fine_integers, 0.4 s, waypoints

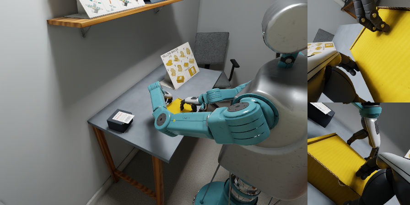R 426 -28 78, 19 4 -98, 98 1 19, 62, tips 15 9 124, 21 84 125, 4 88 125. L 584 8 66, 24 0 -97, -1 100 0, 78, tips 15 0 124, 21 -94 125, 4 -93 125. Base. Camera -21 625 734, 61 -53 -60, -68 -73 -5
42626,-2826,7762,21258,21491,2407,6172,1500,919,12393,2110,8425,12537,408,8758,12488,58413,803,6630,-162,28950,3,7827,1500,-4,12398,2123,-9365,12534,430,-9299,12505,0,0,0

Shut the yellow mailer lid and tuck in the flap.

42654,-2996,8894,21310,21542,2309,5207,1501,1414,12393,2109,7961,12537,412,8205,12501,58748,813,7124,-153,28948,7,6938,1500,-504,12398,2099,-9016,12533,430,-9099,12505,-3,0,0
